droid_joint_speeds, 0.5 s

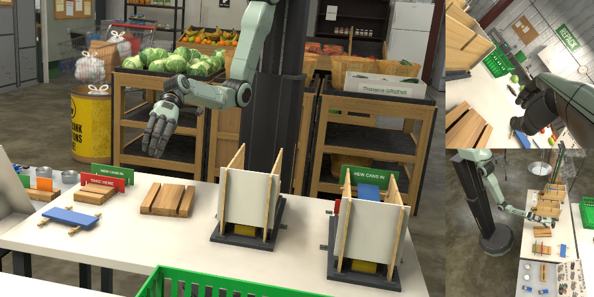R joints 9 14 92 31 -50 -49, 740 -10 179, 47 -3 -88, 79 46 40, 31, tips 20 31 149, 27 81 150, 6 82 150, -16 82 146. Torso joints 751. Base. Camera 1909 780 624, -86 -42 -29, -46 88 7

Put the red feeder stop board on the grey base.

[0.32, 0.23, -0.35, -0.05, -0.30, -0.19, 0.73, 0.000, 0.000, 0.000, 0.000, 0.000, 0.000, 0.000, 0.000, 0.000, 0.000, 0.000, 0.000, 0.000, 0.000, 0.000, 0.000]
